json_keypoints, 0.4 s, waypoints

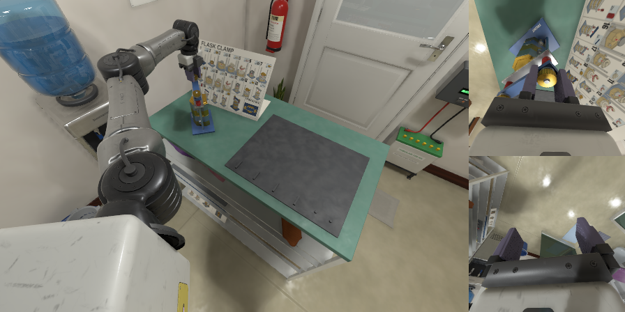R 479 -335 300, 0 0 -100, 0 -100 0, 94. L 86 881 222, 0 0 -100, 66 75 0, 31. Base. Head 83 53. Camera 169 74 673, 7 60 -80, 99 -12 0
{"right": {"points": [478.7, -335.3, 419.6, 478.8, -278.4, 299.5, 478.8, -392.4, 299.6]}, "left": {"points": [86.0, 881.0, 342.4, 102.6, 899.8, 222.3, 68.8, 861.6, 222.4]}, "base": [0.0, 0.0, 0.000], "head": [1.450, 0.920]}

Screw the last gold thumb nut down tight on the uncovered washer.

{"right": {"points": [478.7, -335.4, 419.3, 478.8, -278.5, 299.3, 478.8, -392.5, 299.4]}, "left": {"points": [86.1, 880.4, 342.5, 106.1, 878.0, 222.4, 65.3, 883.0, 222.6]}, "head": [1.448, 0.920]}
